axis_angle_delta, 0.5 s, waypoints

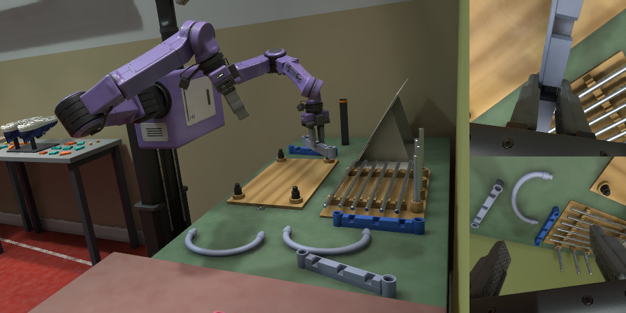R 426 -277 369, 32 22 -92, -56 83 1, 94. L 468 249 134, 3 2 -100, 75 66 3, 22. Base. Camera 909 -1212 543, -46 84 -27, 89 45 -12

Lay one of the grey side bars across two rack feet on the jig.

right position: 0.0 0.0 0.0
left position: -9.0 -18.2 -1.7; rotation: -0.02 0.03 1.00 37.4; gripper: 0.1
base: 0.0 0.0 0.0
